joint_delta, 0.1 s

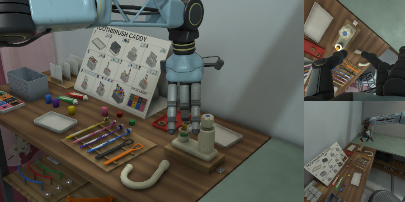R joints 55 68 75 84 109 -76 -33, 815 -222 189, 7 -5 -100, -53 -85 0, 40, tips 0 -33 175, 30 125 157, 0 31 178, -30 124 158. Torso joints 550. Camera 347 -1058 683, 36 83 -44, 92 -40 0

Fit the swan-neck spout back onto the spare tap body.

R542512516567467531356502t500499500i500500500m500501500r500501499
